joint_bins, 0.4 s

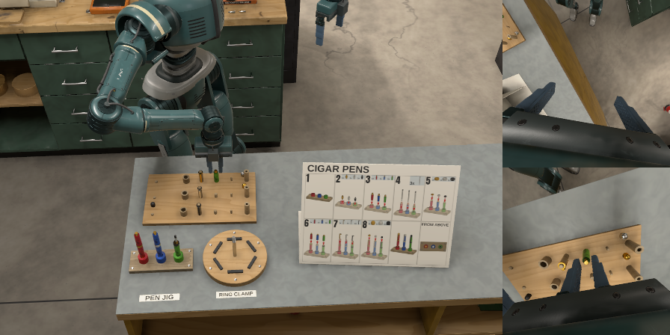R joints 74 69 -98 121 -108 73 -72, 354 -288 70, 1 0 -100, 80 60 0, 20. L joints 120 32 -101 87 -65 96 -126, 479 149 375, 0 0 -100, 0 100 0, 110. Torso joints 492. Base. Camera 1190 -1234 1441, -40 54 -74, 81 58 -1

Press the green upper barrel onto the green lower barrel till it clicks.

127 128 128 126 129 127 126 1 128 128 128 128 128 128 128 255 128 128 128 128
